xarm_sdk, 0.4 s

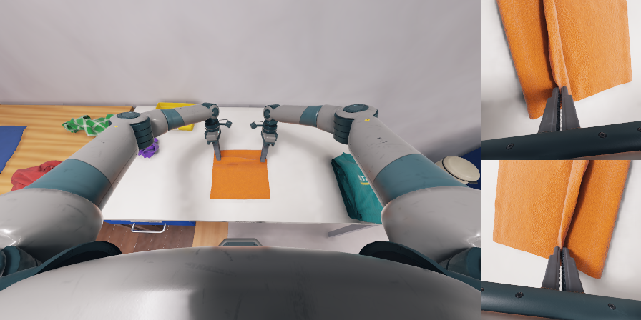R 601 -122 828, -39 10 -91, 92 3 -39, 4. L 612 119 829, -39 -9 -92, -92 5 38, 4. Base. Head 0 57. Camera 128 0 1567, 54 0 -84, 0 -100 0
right.set_servo_cartesian([601.3, -122.0, 828.2, -156.7, -6.1, 89.5])
right.set_gripper_position(27)
left.set_servo_cartesian([612.4, 118.7, 829.1, 157.4, -5.8, -90.5])
left.set_gripper_position(25)
base.move(0.0, 0.0, 0.0)
head.move(0.0, 57.3)

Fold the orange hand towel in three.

right.set_servo_cartesian([593.3, -122.2, 828.8, -167.2, -5.9, 89.3])
right.set_gripper_position(0)
left.set_servo_cartesian([603.9, 120.1, 828.6, 167.1, -6.3, -90.3])
left.set_gripper_position(0)
head.move(0.0, 57.2)
